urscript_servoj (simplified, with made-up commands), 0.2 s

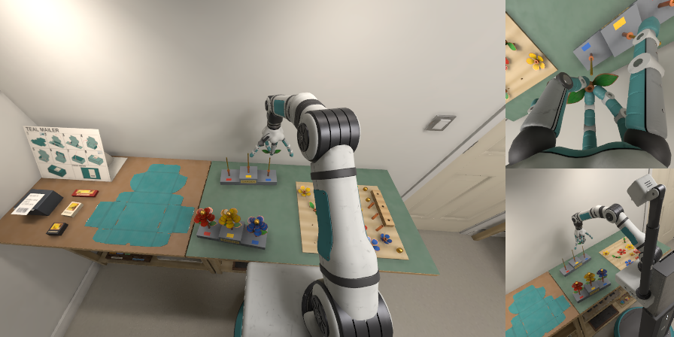R joints -13 44 74 0 62 9, 695 144 236, -1 -1 -100, 100 8 -1, 12, tips 0 -14 146, 98 -32 141, 8 11 146, -8 11 147, -95 -30 143. Torso joints 802. Base. Camera 21 193 894, 64 4 -76, 6 -100 0
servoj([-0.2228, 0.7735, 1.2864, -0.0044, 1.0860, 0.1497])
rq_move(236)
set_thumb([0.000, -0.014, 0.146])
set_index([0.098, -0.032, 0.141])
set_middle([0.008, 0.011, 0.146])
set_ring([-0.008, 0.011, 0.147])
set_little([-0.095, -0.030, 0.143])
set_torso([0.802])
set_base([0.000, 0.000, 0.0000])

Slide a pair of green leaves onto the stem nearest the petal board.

servoj([-0.2259, 0.7889, 1.2870, -0.0007, 1.0666, 0.1518])
rq_move(255)
set_thumb([0.000, -0.008, 0.143])
set_index([0.101, -0.033, 0.139])
set_middle([0.005, 0.008, 0.144])
set_ring([-0.006, 0.007, 0.145])
set_little([-0.094, -0.030, 0.143])
